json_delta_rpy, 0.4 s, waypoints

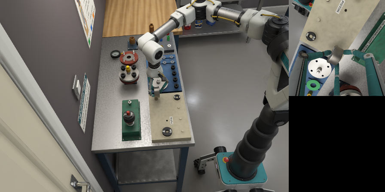R 547 -237 106, 0 0 -100, 100 2 0, 42, tips 0 -27 200, 24 14 200, -24 14 200. Base. Camera 565 634 1145, 3 -63 -78, -100 2 -6

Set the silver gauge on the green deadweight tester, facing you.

{"arm": {"position": {"x": 0.4, "y": -0.9, "z": -0.3}, "rotation": {"roll": 0.1, "pitch": -0.2, "yaw": 0.0}, "grip": 0.12, "thumb": {"thumb_x": 0.0, "thumb_y": 12.6, "thumb_z": -2.8}, "index": {"index_x": -10.2, "index_y": -8.2, "index_z": -1.9}, "middle": {"middle_x": 11.5, "middle_y": -8.4, "middle_z": -2.9}}, "base": {"forward": 0.0, "left": -0.5, "turn_left": 0.0}}
